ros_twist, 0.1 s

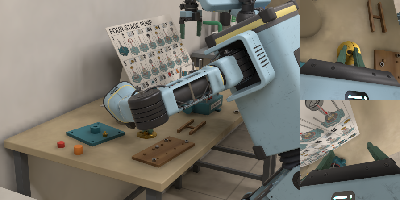R 553 -476 262, -1 0 -100, -35 -94 0, 101. L 404 214 21, -14 -65 -74, -98 20 1, 21. Base. Camera -400 1586 638, 48 -83 -30, -87 -50 0

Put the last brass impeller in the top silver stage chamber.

right_twist: {linear: {x: 0.000, y: 0.000, z: 0.000}, angular: {x: 0.00, y: 0.00, z: 0.00}}
right_gripper: {position: 0.101}
left_twist: {linear: {x: -0.002, y: -0.002, z: 0.041}, angular: {x: 0.00, y: 0.00, z: 0.00}}
left_gripper: {position: 0.000}
cmd_vel: {linear: {x: 0.000, y: 0.000}, angular: {z: 0.00}}
